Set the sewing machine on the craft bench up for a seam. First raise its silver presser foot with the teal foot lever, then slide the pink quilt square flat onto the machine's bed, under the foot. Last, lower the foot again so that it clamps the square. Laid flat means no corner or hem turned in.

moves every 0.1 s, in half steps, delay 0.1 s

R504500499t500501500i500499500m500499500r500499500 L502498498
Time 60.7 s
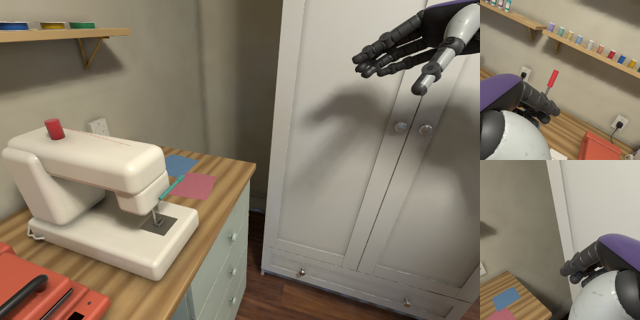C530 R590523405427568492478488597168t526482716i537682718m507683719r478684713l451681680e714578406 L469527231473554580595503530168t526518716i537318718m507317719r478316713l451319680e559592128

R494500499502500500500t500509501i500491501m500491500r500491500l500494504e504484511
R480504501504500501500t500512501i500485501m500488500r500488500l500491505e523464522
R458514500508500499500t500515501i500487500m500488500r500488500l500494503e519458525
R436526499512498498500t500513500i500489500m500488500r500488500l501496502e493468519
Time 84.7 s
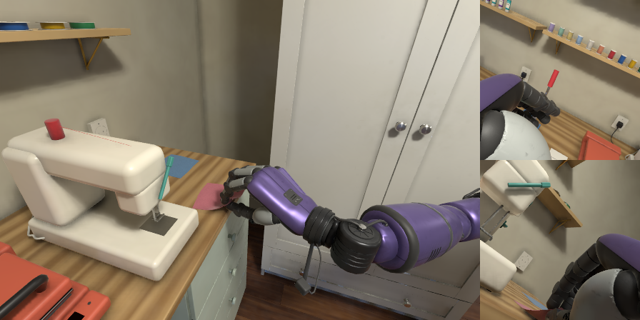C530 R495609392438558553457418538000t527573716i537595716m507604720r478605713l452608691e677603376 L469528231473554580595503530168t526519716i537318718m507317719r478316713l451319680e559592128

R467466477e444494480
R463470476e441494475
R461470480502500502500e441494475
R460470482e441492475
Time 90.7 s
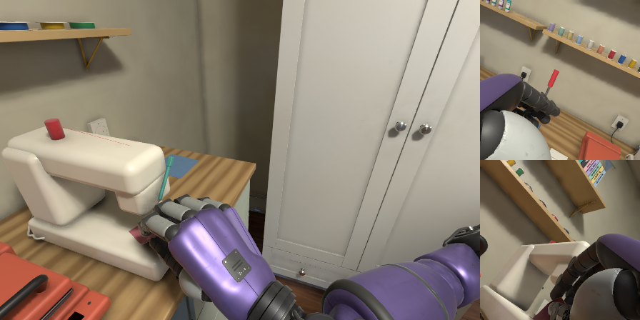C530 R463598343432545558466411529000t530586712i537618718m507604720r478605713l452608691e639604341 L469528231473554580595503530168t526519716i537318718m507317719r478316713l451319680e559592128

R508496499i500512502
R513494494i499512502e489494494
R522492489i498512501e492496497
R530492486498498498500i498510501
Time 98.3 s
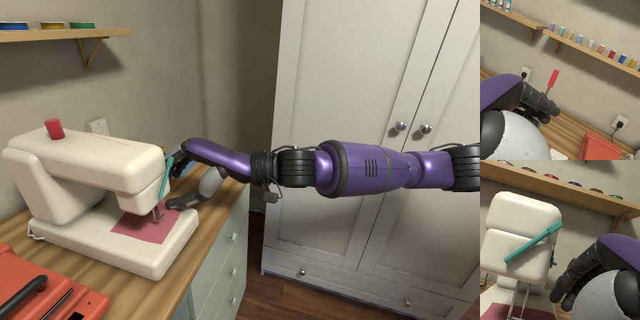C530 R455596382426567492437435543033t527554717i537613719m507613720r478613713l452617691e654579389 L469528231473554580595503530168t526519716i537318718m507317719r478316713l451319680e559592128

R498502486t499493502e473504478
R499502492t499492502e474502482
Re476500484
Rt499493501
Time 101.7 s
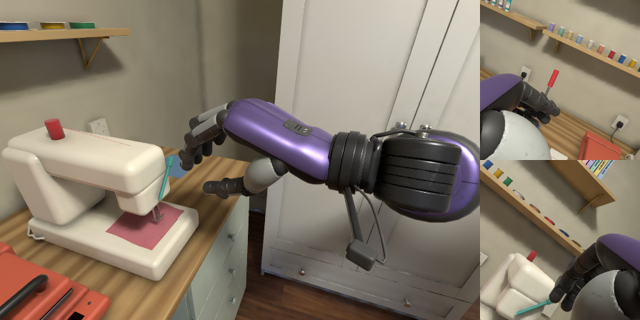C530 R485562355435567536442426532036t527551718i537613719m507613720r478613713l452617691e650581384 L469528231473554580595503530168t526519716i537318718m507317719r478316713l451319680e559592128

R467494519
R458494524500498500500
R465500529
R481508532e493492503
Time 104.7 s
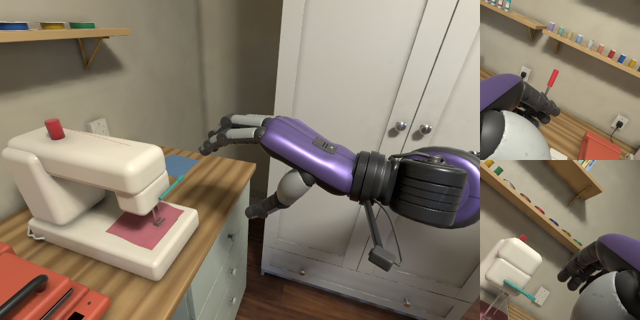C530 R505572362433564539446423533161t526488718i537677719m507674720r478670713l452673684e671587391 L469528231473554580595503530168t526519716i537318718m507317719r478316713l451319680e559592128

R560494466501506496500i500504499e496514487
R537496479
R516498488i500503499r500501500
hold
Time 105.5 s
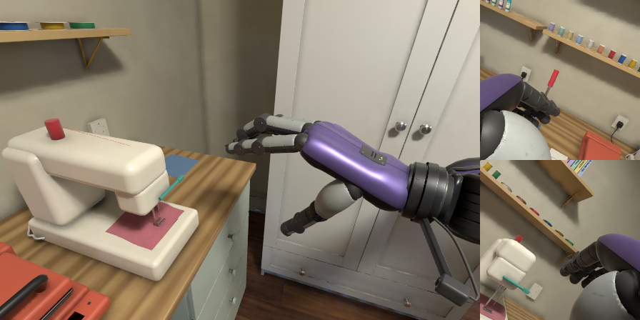C530 R516571356435564541446423535168t526481716i537683718m507683720r478684713l451678681e672589390 L469528231473554580595503530168t526519716i537318718m507317719r478316713l451319680e559592128

hold
hold
hold
hold
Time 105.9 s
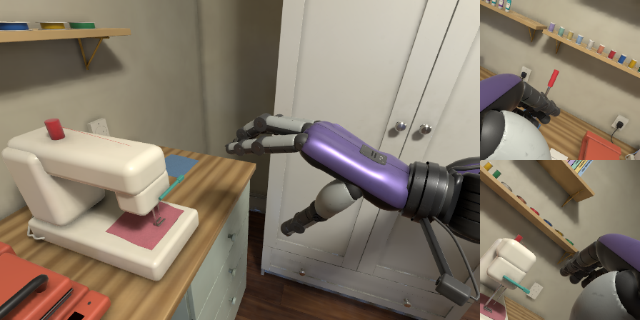C530 R516571356436564541446424535168t526481716i537683718m507683720r478684713l451678681e672589390 L469528231473554580595503530168t526519716i537318718m507317719r478316713l451319680e559592128

hold
hold
hold
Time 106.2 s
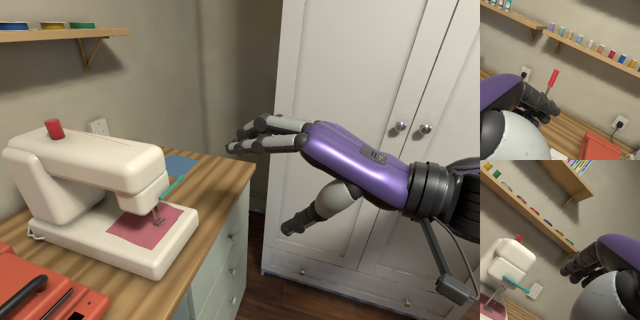C530 R516571356436564541446424535168t526481716i537683718m507683720r478684713l451678681e672589390 L469528231473554580595503530168t526519716i537318718m507317719r478316713l451319680e559592128

hold
hold
hold
hold
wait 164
done
